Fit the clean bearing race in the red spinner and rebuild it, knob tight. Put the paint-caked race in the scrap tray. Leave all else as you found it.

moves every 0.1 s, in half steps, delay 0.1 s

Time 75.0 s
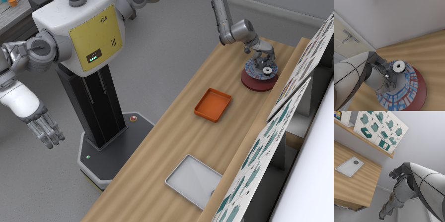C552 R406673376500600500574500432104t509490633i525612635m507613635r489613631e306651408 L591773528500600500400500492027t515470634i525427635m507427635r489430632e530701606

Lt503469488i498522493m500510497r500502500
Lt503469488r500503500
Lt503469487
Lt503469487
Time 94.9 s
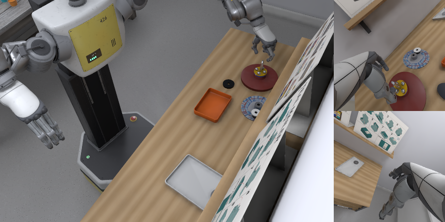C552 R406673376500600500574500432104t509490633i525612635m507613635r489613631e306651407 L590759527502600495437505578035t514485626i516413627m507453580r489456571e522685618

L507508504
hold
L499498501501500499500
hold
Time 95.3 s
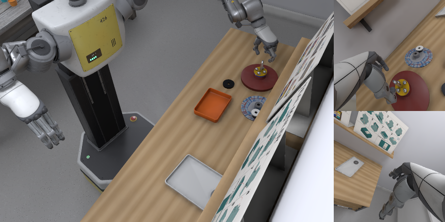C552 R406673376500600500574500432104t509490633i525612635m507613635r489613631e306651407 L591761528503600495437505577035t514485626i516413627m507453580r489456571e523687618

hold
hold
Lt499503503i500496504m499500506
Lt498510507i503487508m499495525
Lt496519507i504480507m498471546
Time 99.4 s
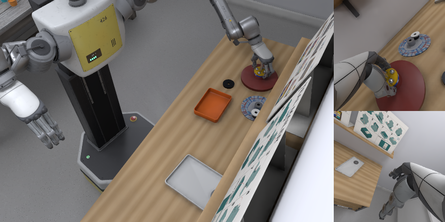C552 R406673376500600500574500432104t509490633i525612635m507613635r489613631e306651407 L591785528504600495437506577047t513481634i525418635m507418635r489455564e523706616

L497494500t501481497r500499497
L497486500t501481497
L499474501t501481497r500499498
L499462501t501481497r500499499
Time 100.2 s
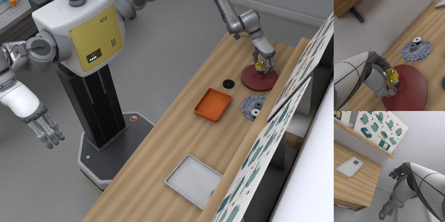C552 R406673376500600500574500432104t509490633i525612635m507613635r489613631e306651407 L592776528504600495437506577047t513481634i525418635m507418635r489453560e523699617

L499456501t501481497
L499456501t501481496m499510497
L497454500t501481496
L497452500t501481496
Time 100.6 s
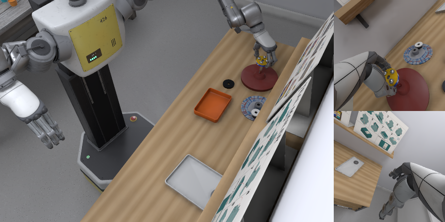C552 R406673376500600500574500432104t509490633i525612635m507613635r489613631e306651407 L592767528504600495437506577047t513481634i525418635m507418635r489453560e523693618

L492452500t501482497
L475456496t501482497
L455464493t501482497i500509499
L434486488t500482497
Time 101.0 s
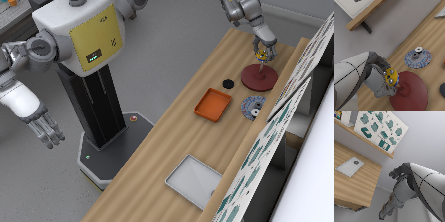C552 R406673376500600500574500432104t509490633i525612635m507613635r489613631e306651407 L588758527504600495437506577047t513481634i525418635m507418635r489453560e522685619

L421510486t500482497
L420528485t500481497
L424536487t500481497
L432544490t500481497
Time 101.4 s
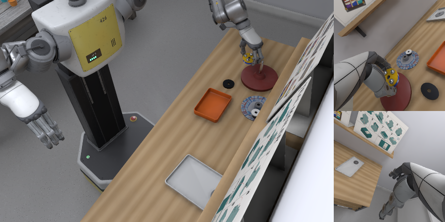C552 R406673376500600500574500432104t509490633i525612635m507613635r489613631e306651407 L573761524504600496437506577047t513481634i526418635m507419635r489453560e519683622

L439550491t500481497
L448550491t500481497
L454546492t500481497e494554505
L458540493t500481497e494548503
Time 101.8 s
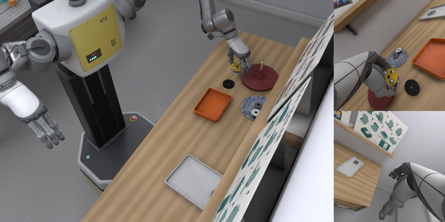C552 R406673376500600500574500432104t509490633i525612635m507613635r489613631e307651407 L561771522504600495437506577047t513481634i526419635m507419635r489453560e517693624

L463534493t500481497e493546504
L472528496t500481497e494540500
L479526498t500481497e496532498
L487520498t500481497
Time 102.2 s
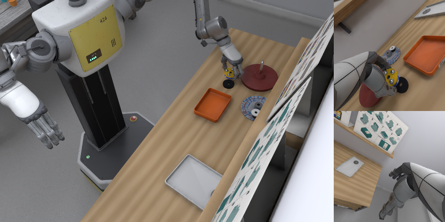C552 R406673376500600500574500432104t509490633i525612635m507613635r489613631e307651407 L554779521504600495437506577047t513482634i526419635m507419635r489453560e516703625

L492516500t500481496
Lt500481496
Lt500481497
Lt500481497
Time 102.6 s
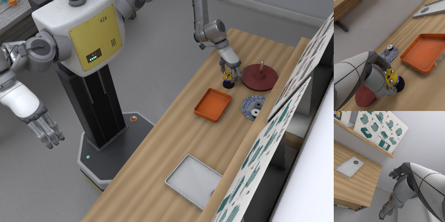C552 R406673376500600500574500432104t509490633i525612635m507613635r489613631e307651407 L553782520504600495437506577047t513481634i526418635m507419635r489453560e515707625

Lt500481497
Lt500481497
Lt500481497
L500498503t500481497
Lt500481497
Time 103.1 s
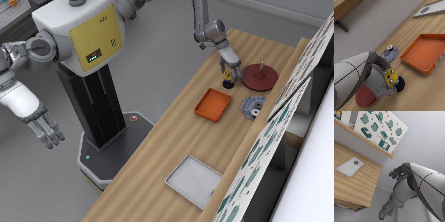C552 R406673376500600500574500432104t509490633i525612635m507613635r489613631e306651407 L553782520504600495437506577047t513482634i526419635m507419635r489453560e515707625

Lt500481496
Lt500481496
Lt500481497
Lt500481497
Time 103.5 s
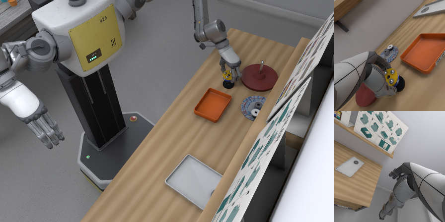C552 R406673376500600500574500432104t509490633i525612635m507613635r489613631e306651407 L553782521504600495437506577047t513481634i526418635m507419635r489453560e515707625

L500502500t500481497
L500512500t500481497
L501522499t500481497
L501530499t500481497
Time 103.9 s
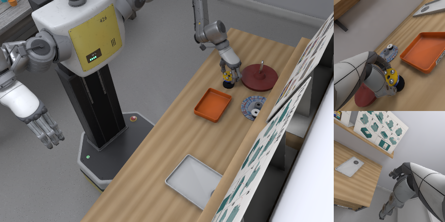C552 R406673376500600500574500432104t509490633i525612635m507613635r489613631e306651407 L553784521504600496437506577047t513482634i526419635m507419635r489453560e515708625

L503532500t500481497
L499528501t500481496
L499520501t500481496
L497514500t500481497
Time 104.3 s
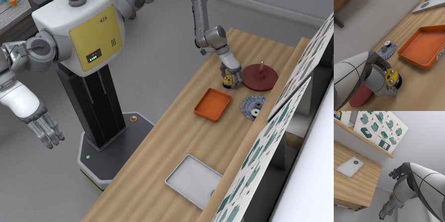C552 R406673376500600500574500432104t509490633i525612635m507613635r489613631e307651407 L554791520504600496437506577047t513481634i526419635m507419635r489453560e514715624

L499508501t500481497
Lt500481497i499508499
Lt500481497
Lt500481497m500509498
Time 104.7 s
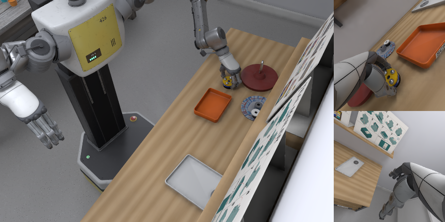C552 R406673376500600500574500432104t509490633i525612635m507613635r489613631e307651407 L554792520504600496437506577047t513482634i526419635m507419635r489453560e513717623

L499498501t500481497
Lt500481497
Lt500480497
Lt500481497
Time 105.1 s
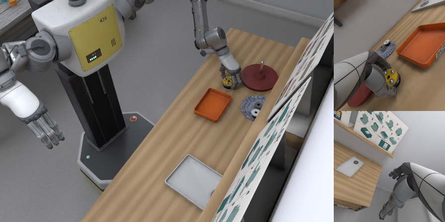C552 R406673376500600500574500432104t509490633i525612635m507613635r489613631e307651407 L554792520504600496437506577047t513482634i526419636m507419635r489453560e513717623

Lt500481497
Lt500481496
Lt500481496
Lt500481496
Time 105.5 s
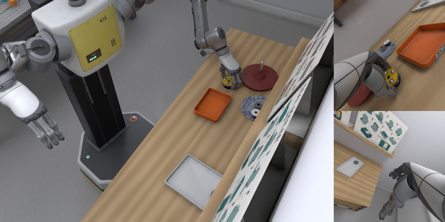C552 R406673376500600500574500432104t509490633i525612635m507613635r489613631e307651407 L554792520504600496437506577047t513482634i526419636m507419635r489453560e513717624

Lt500481497
L499498501500500500500t500488498i499505499m500506498
Lt500497500i500501500m500502500
Lt500501500i500499500m500499500
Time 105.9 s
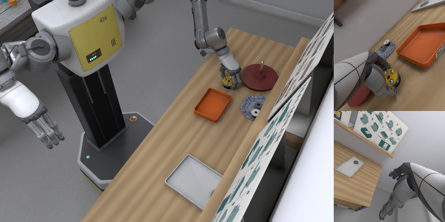C552 R406673376500600500574500432104t509490633i525612635m507613635r489613631e307651407 L554792520504600496437506577047t513482634i526418636m507418635r489453560e513717624

hold
Lt500501500i500499500m500499500
Lt500501500i500499500m500499500
Lt499504500i500496500m500496500
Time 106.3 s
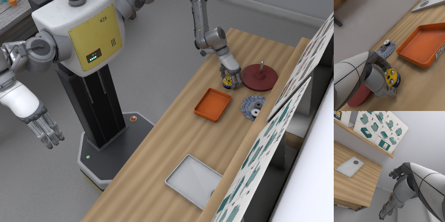C552 R406673376500600500574500432104t509490633i525612635m507613635r489613631e306651407 L554792520504600496437506577051t513483634i526417636m507417636r489453560e513717624

Lt499507500i500493500m500493500r500502504
Lt499508500i500492500m500493500r500503507
Lt499504500i500495500r500502508
Lr500501506
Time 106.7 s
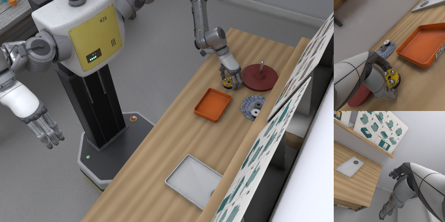C552 R406673376500600500574500432104t509490633i525612635m507613635r489613631e307651407 L554792520504600496437506577065t512490634i526409636m507410636r489456565e513717624

Lr500500505
hold
L500500500
L500494500
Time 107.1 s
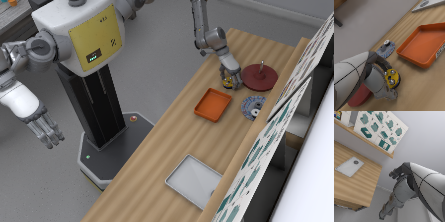C552 R406673376500600500574500432104t509490633i525612635m507613635r489613631e307651407 L554792520504600496437506577066t512491634i526408636m507409636r489456571e513717624

L499478501t500499500
L499460501
L499448501
L499446501
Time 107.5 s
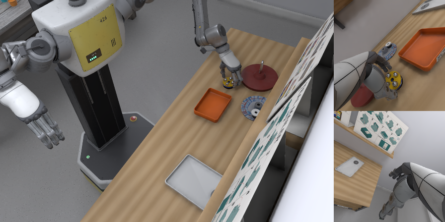C552 R406673376500600500574500432104t509490633i525612635m507613635r489613631e307651407 L554787520504600496437506577066t512491634i526408636m507409636r489456571e514713624

L499452501
L499464501
L499482501
L499494501
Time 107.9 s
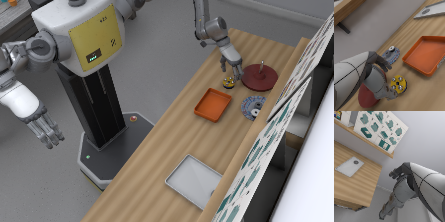C552 R406673376500600500574500432104t509490633i525612635m507613635r489613631e307651407 L554778520504600496437506577066t512490634i526408636m507409636r489456571e516704625

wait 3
Lt499503501i498496501m499507498
Lt498509501i495488501m498528484
Lt498515500i494484500m499540464
Lt497516498i493485498m500533455
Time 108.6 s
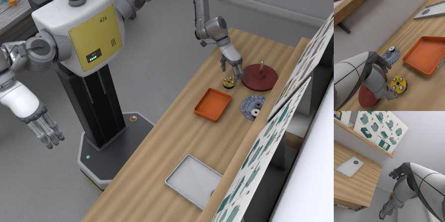C552 R406673376500600500574500432104t509490633i525612635m507613635r489613631e307651407 L554778520504600496437506577067t511494635i524403637m506419632r489456571e516703625

Li495491498m502517462
Lm501505480
Lm500501491
Li499499500m500500497
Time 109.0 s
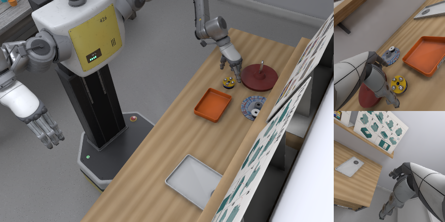C552 R406673376500600500574500432104t509490633i525612635m507613635r489613631e307651407 L554778520504600496437506577072t509509633i517389635m507452585r489456571e516703625

hold
L497494497t501496500i500507501
L496484487497498500500t501492501i500511501
L494478470497496503500t502490500i500511500
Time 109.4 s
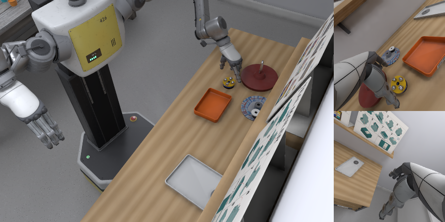C552 R406673376500600500574500432104t509490633i525612635m507613635r489613631e307651407 L554778520504600496437506577071t509509633i516390635m507453580r489456571e516703625

L490484440494494505500t502489500
L485498415491492508500t502489499i500506499
L483504400488492511500t502489496i500507497
L482504399488490511500t502491495i500508495
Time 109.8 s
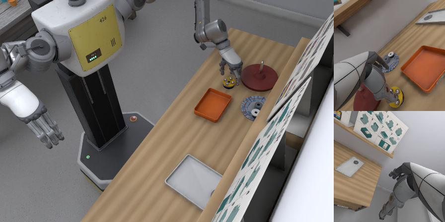C552 R406673376500600500574500432104t509490633i525612635m507613635r489613631e307651407 L552775511501600492434506575054t511497634i516402635m507453580r489456571e520713618

L480504398488490508500t501495495i500506495
L480504398488490508500t501497496i500504495e521576411
L480504398488490511500t500497500i500503500
L482504396487490510500t500501500i500500499
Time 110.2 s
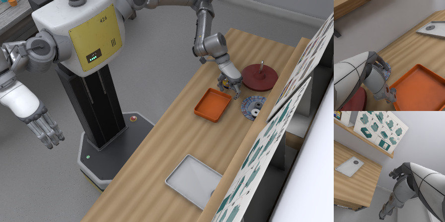C552 R406673376500600500574500432104t509490633i525612635m507613635r489613631e307651407 L548777486493598483428507569038t513486628i517412630m507453580r489456571e525731601

L483504398488490508500t500499501i500502500
L482506399490490510500t500494499i500507498m500500498r500500499
L482504399487490510500t501488498i501511498m500500496r500500497
L480506398487490510500t500501499i500498500m500501500r501500500
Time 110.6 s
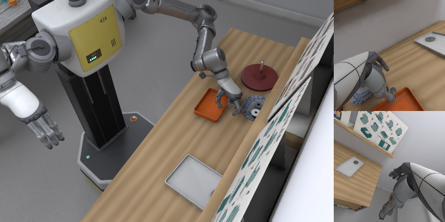C552 R406673376500600500574500432104t509490633i525612635m507613635r489613631e306651407 L544778463487596475422506563034t513484628i517415629m507453580r489456571e526744580

L480506398488490508500m500500502e489536403
L482504399488490508500t499507500i499493500r500500502
L483504400487490510500t500503499
L482506399488490511500
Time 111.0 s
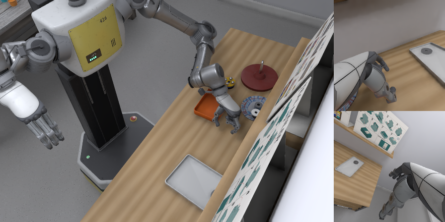C552 R406673376500600500574500432104t509490633i525612635m507613635r489613631e306650408 L540779443483593468418505557034t514484627i517414629m507453580r490456571e524752560

L482506399488490508500
L482506399488490508500
L483506400487490510500e470508407
L483506400487488510500e469502409
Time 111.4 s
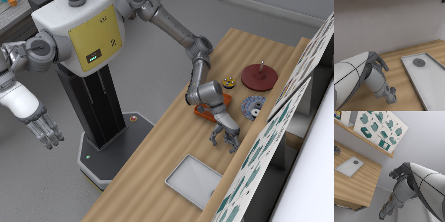C552 R406673376500600500574500432104t509490633i525612635m507613635r489613631e306650408 L536781418478588458414502550036t513485626i516414628m507453580r489456571e518756539

L484506402487488510500
L484504405488490508500
L487504413488490508500
L489504425490490507500
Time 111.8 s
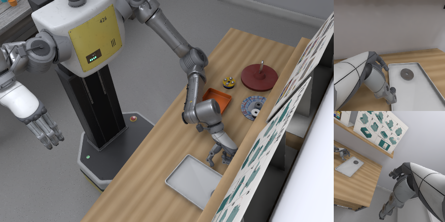C552 R406673376500600500574500432104t509490633i525612635m507613635r489613631e306651408 L532782396475583450410499544036t513485626i516414628m507453580r489456571e510756520

L492504439491492505500
L494504456491494505500
L497510473
L500512486
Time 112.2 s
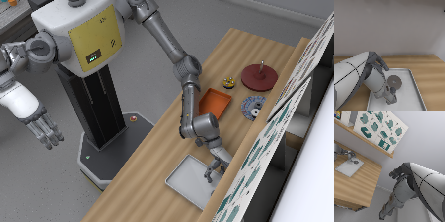C552 R406673376500600500574500432104t509490633i525612635m507613635r489613631e306651408 L529783381473578444408497540036t513485626i516414628m507453580r489456571e503754507

L500508494
hold
hold
hold
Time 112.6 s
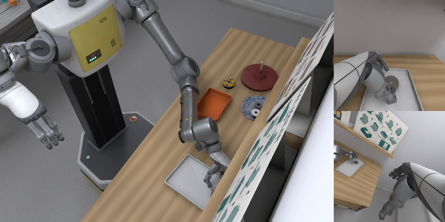C552 R406673376500600500574500432104t509490633i525612635m507613635r489613631e306651408 L529785378473578443408497539036t513485626i516414628m507453580r489456571e502753505

hold
hold
L501498504
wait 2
L501500501500492500500
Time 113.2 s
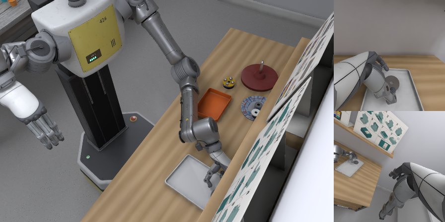C552 R406673376500600500574500432104t509490633i525612635m507613635r489613631e306651408 L529785379473578443408497539036t513485626i516414628m507453580r489456571e502754505

L500504500500482500500
L496508498500474500500e469506479
L494510497500468500500e463504472
L495510494499464499500e457500466
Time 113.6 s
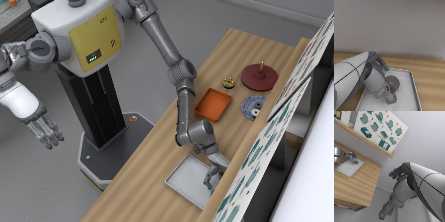C552 R406673376500600500574500432104t509490633i525612635m507613635r489613631e306650408 L529786378481578440403497526036t513485626i516414628m507453580r489456571e498755503

L496512496499462499500
L496510496500466500500
L494508497500470500500e476486465
L496508498501476499500e487482471
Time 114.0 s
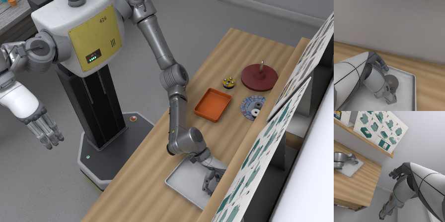C552 R406673376500600500574500432104t509490633i525612635m507613635r489613631e306650408 L529789376497578437400496501036t513485626i516414628m507453580r489456571e489755496

L497510500501482499500e491482476
L500512500500490500500e495486483
L501518501e499490490
L500512503e500494494
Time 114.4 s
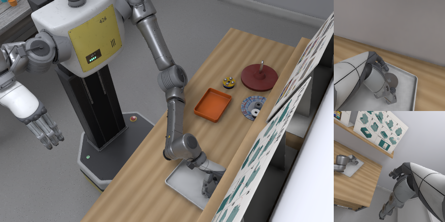C552 R406673376500600500574500432104t509490633i525612635m507613635r489613631e306651407 L529792376504578437401497489036t513485626i516414628m507453580r489456571e488752492

hold
L500500503500500500500
hold
L500498503
Li500499500
Lt501498498i500501498
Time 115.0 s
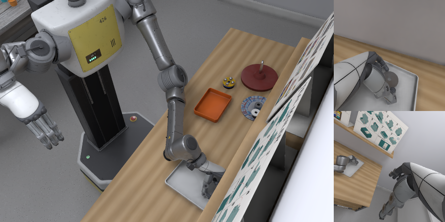C552 R406673376500600500574500432104t509490633i525612635m507613635r489613631e306651407 L529793376505578437401497489036t513486626i516414628m507453580r489456571e488752492

Lt501494496i500505496
L500500503t502491496i501508496e507492496
Lt501494500i500501500
Lt499498503i500504501m500500499r500500499
Lt499498503m500500497r500500498
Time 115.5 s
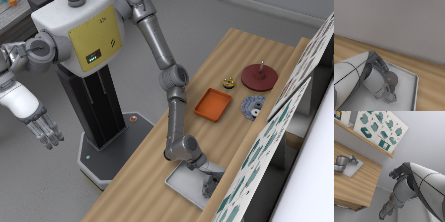C552 R406673376500600500574500432104t509490633i525612635m507613635r489613631e306651407 L529793376505578437401497489030t514481623i517417624m507453580r489456571e489751492

Lt499498501i500506499r500500497
Lt500497499m500500497r500500497
Lt500497499i501504498m500500497
Lt500497499i501503499r500500498
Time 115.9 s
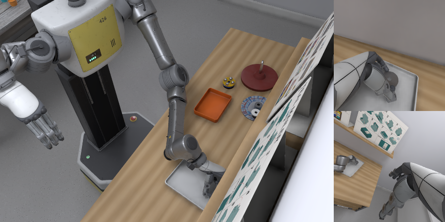C552 R406673376500600500574500432104t509490633i525612635m507613635r489613631e306651407 L529793376504578437401497489029t514481625i516419625m507453577r489456568e489751492

Lt499497500
Lt500497499i500505498
Lt500495497
hold
hold
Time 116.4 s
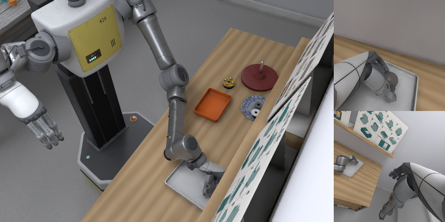C552 R406673376500600500574500432104t509490633i525612635m507613635r489613631e306651407 L529793376505578437401497489029t514481624i517420623m507453575r489456566e489751492

L497498503t501493499m500500499
Lt501492499i501505499r500499499e506492497
L500496503t501491499i501507499m500500498r500499498
L500492503t500491498i501508498m500500498e511488497
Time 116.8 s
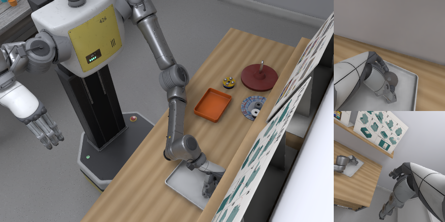C552 R406673376500600500574500432104t509490633i525612635m507613635r489613631e306651407 L529793376505578437401497489029t514481623i517420623m507453574r489456566e490751492

L500482503t500491498i501509498m500500498r500499498
L501470504t500490498i501510497m500500498
L505458517t500489498i501511497m500500498r500499498
L513452534t500489498i502512497m500499498
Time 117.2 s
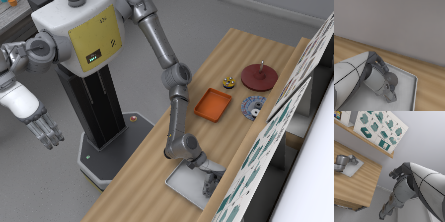C552 R406673376500600500574500432104t509490633i525612635m507613635r489613631e306650408 L529790376505578437401497489028t515480622i517420623m507452572r489455564e492750493

L525460562500504500500t500488497i502512496m500499498r500500498
L533472584500506500500t500487497i502513496m500499498r500500498e553528579
L541480599500506500500t500486497m500500498
L544482602500506500500t500486497r500499499
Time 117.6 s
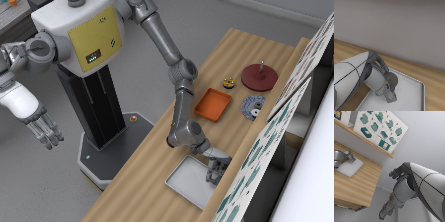C552 R405673376500600501574500432104t509490633i525612635m507613635r489613631e306650408 L533783385504578437400497491028t515480623i517420624m507452570r489454562e501754505

L544482602500506500500t500487497
L542480603500506500500t500487497
L541480602500506500500t500487497
L542482603500506500500t500487497
